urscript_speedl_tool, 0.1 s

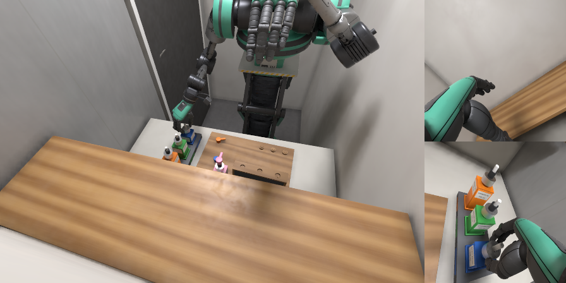R -182 737 669, 0 100 0, -79 0 -62, 29, tips 15 25 124, 24 69 125, 6 68 125, -10 41 57, -22 41 52. L 71 230 395, -14 87 -48, 24 50 83, 96, tips 15 12 123, 21 -106 124, 4 -106 125, -13 -107 122, -28 -104 102. Base. Camera 855, -6 78 62, 100 8 0

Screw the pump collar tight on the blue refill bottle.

speedl(in_tool([0.002, 0.002, -0.001, -0.02, -0.01, 0.12]), a=5) # right
rq_move(218) # right
set_thumb([0.000, 0.000, 0.000]) # right
set_index([0.000, 0.000, 0.000]) # right
set_middle([0.000, 0.000, 0.000]) # right
set_ring([0.000, 0.000, 0.000]) # right
set_little([0.000, 0.000, 0.000]) # right
speedl(in_tool([0.000, 0.000, 0.000, 0.00, 0.00, 0.00]), a=5) # left
rq_move(0) # left
set_thumb([0.000, 0.000, 0.000]) # left
set_index([0.000, 0.000, 0.000]) # left
set_middle([0.000, 0.000, 0.000]) # left
set_ring([0.000, 0.000, 0.000]) # left
set_little([0.000, 0.000, 0.000]) # left
set_base([0.000, 0.000, 0.00])
